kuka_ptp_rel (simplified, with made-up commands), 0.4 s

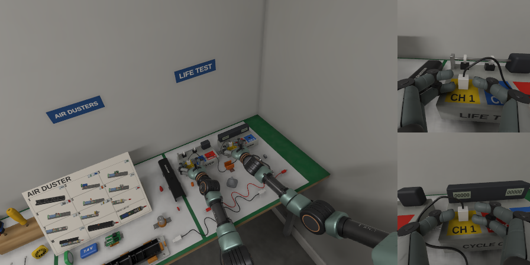R joints 54 -13 41 -44 -20 126, 882 -111 861, 98 -3 -19, -3 -100 1, 29, tips 0 -23 130, 12 25 130, -12 21 130. L joints 52 -11 44 -41 -21 122, 880 141 860, 98 6 -19, 6 -100 -3, 29, tips 0 23 130, 12 -25 130, -12 -21 130. Torso joints 522. Base. Camera 98 322 1731, 72 -24 -65, -41 -90 -12

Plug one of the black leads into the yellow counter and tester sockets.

R: PTP_REL {A1 -5.02, A2 -1.35, A3 13.80, A4 11.14, A5 -7.98, A6 -14.92}
R: GRIP(28.5)
R: SET_index({index_x 0.0, index_y -5.0, index_z 0.3})
R: SET_middle({middle_x 0.0, middle_y -1.2, middle_z 0.5})
L: PTP_REL {A1 -4.26, A2 -1.17, A3 12.85, A4 9.72, A5 -8.25, A6 -13.16}
L: GRIP(28.1)
L: SET_index({index_x 0.0, index_y 7.3, index_z -0.2})
L: SET_middle({middle_x 0.0, middle_y 1.3, middle_z -0.1})
SET_torso({t1 0.9})
